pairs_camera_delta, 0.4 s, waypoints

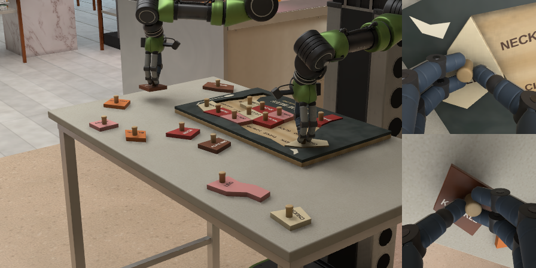R -150 -176 2130, -3 98 19, -26 18 -95, 3, tips 0 -10 145, 12 11 147, -12 9 146. L 260 3 1679, 2 97 25, -17 -24 96, 5, tips 0 12 145, 12 -12 147, -12 -9 146. Base. Camera 1475, -2 -94 -34

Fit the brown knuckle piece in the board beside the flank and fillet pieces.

R: position x=+17 y=-34 z=-50 rotation rx=-15.1 ry=+11.5 rz=+11.1 grip=-3 thumb thumb_x=+0 thumb_y=+4 thumb_z=-1 index index_x=+0 index_y=-6 index_z=-2 middle middle_x=+0 middle_y=-3 middle_z=-1 | L: position x=-1 y=-24 z=-7 rotation rx=+0.4 ry=+0.1 rz=-0.2 grip=+16 thumb thumb_x=+0 thumb_y=+7 thumb_z=+0 index index_x=+0 index_y=-6 index_z=+0 middle middle_x=+0 middle_y=-10 middle_z=+0 | base forward=+0 left=+0 turn_left=+0.0
